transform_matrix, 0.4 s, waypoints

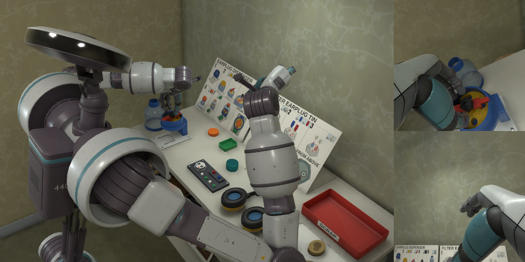R 641 -70 560, 39 74 -55, 89 -15 43, 119, tips 21 -14 152, 30 130 154, 6 130 155. L 623 491 177, 1 0 -100, 11 -99 0, 36, tips 21 -29 153, 34 -86 155, 9 -86 155. Camera -253 -874 1193, 49 65 -58, 80 -60 0
right matrix: -0.233 0.889 0.395 0.641 0.659 -0.154 0.736 -0.070 0.715 0.432 -0.549 0.560; gripper: 0.119; thumb: 0.021 -0.014 0.152; index: 0.030 0.130 0.154; middle: 0.006 0.130 0.155
left matrix: 0.994 0.111 0.015 0.623 0.111 -0.994 0.000 0.491 0.015 0.002 -1.000 0.177; gripper: 0.036; thumb: 0.021 -0.029 0.153; index: 0.034 -0.086 0.155; middle: 0.009 -0.086 0.155

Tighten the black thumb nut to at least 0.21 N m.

right matrix: -0.235 0.888 0.395 0.641 0.658 -0.153 0.737 -0.070 0.715 0.433 -0.548 0.561
left matrix: 0.882 0.471 0.010 0.627 0.471 -0.882 -0.007 0.489 0.006 0.011 -1.000 0.160; thumb: 0.022 -0.030 0.154; index: 0.034 -0.085 0.155
